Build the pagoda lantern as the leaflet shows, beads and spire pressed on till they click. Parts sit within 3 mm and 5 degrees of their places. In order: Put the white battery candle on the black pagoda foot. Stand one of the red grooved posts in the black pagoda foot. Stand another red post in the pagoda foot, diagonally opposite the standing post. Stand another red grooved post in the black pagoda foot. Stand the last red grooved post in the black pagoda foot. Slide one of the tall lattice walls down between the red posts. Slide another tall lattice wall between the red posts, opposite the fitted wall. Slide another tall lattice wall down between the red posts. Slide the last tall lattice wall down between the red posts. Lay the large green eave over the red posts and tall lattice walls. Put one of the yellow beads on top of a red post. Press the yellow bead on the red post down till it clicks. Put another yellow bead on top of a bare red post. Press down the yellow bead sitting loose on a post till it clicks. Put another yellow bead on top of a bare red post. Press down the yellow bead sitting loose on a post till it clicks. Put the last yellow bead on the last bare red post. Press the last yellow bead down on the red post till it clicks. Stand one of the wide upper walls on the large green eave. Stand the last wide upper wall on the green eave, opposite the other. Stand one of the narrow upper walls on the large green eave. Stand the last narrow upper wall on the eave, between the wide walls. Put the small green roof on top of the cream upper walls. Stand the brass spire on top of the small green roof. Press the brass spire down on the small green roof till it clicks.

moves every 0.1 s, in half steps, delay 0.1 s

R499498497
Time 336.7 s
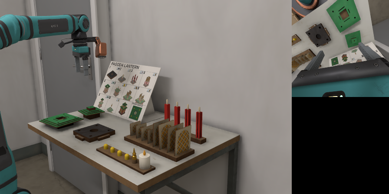C514 R419556615500600500450500587110

R503500490500502500500
R509502480500504500494
R525508456500510500500
R541512427500516500495
R558520399500524500500
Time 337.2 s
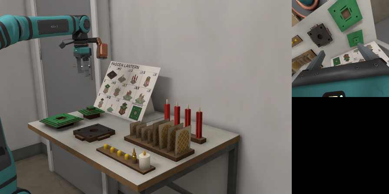C514 R421557611500600500453500588099

R569524379500528500494
R576528371501532498500
R577528367501532498495
R577530365499532497500
R577530365498532499495
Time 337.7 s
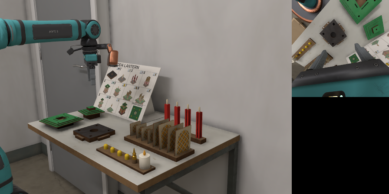C514 R438564583499600501476499597088

R579530366498532499500
R579528366499532497494
R577528365499532497500
R577528365499532497495
R579530366498532499500
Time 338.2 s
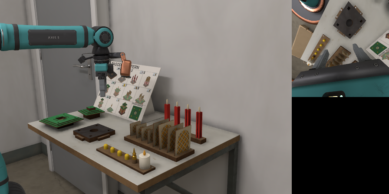C514 R454570555500600501499499600072

R579530366498532499494
R579530366496530499500
R577530365496530499495
R577530365497532497500
R577530365498532499494
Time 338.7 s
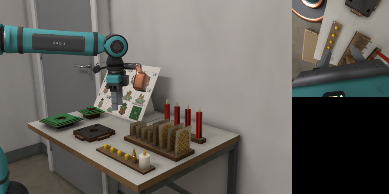C514 R470576529499600501520499598061

R579530366498532499500
R579530366498532499496
R576536371498530499500
R569542379496528499500
R554558404496522499500
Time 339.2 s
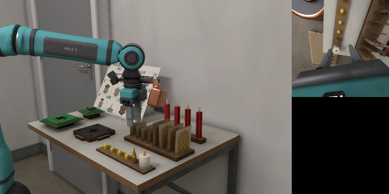C514 R486584502499600501542499591051

R539574433498516499500
R521572463
R509556484
R502530494
R498512499499500497500
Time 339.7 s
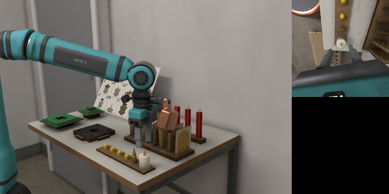C514 R493598490499600501550500587051

hold
R497498501
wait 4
R497496501
R496494501
hold
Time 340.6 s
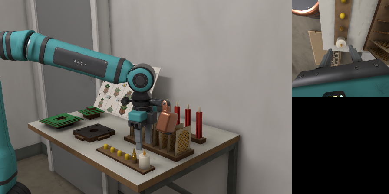C514 R493598490500600500550500587051

hold
R497498501
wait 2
R499512502
R503528505
R503552505
R501568504
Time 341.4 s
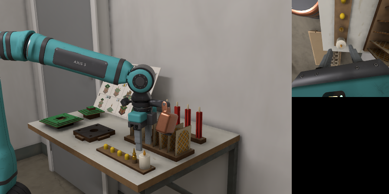C514 R493601491500600500550500587051

R497566501
R497552501
R497530501
hold
hold
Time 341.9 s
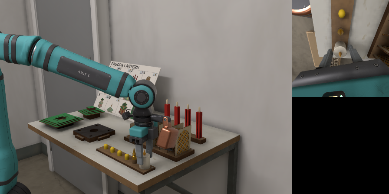C514 R493613491500600500550500587051

hold
R498496499500500500480
hold
hold
hold
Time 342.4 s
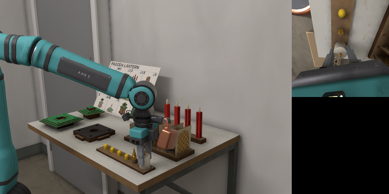C514 R493613491500600500550500587037

R497498501
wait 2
R497484501
R498468499
R498436499
R495410503
R489398515
R477404532
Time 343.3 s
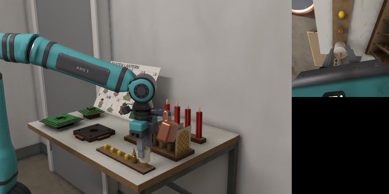C514 R493602491500600500550500587037

R459432560
R441460586
R426484606
R418498616
R416504622
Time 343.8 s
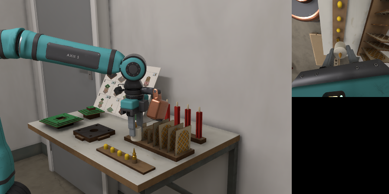C514 R485591504500600500550500587037

R416506624
R413506625
R413506625
R414506623
R416506624
